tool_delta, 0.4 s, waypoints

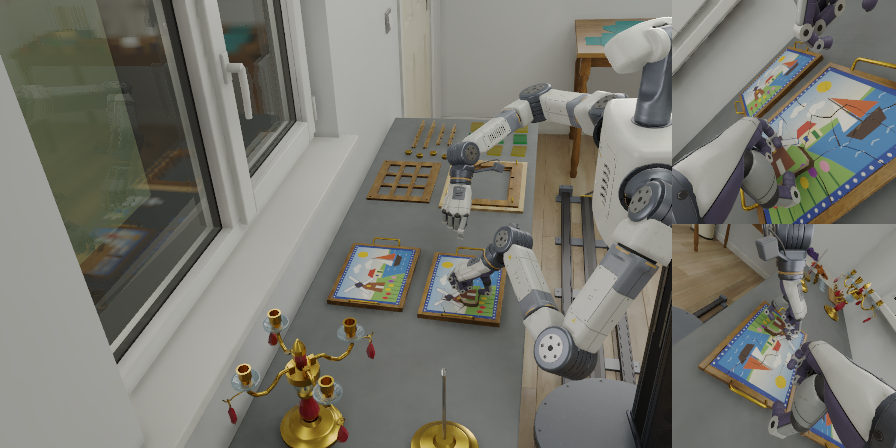R 264 1026 1544, 0 100 0, -29 0 -96, 33, tips 15 14 109, 15 80 110, 7 44 74, -10 40 66, -21 39 59. L 252 1095 1355, 0 100 1, 91 1 -41, 25, tips 17 -20 107, 16 -74 108, 6 -45 63, -10 -43 56, -22 -42 50. Base. Camera 1126, -5 53 85, 100 9 0

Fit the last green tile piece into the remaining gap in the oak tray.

R500427487500500586499t500500500i500500500m500501500r500500500l500500500 L502500505500499498484t499489497i502512495m500501501r500500500l500500500 B500500500
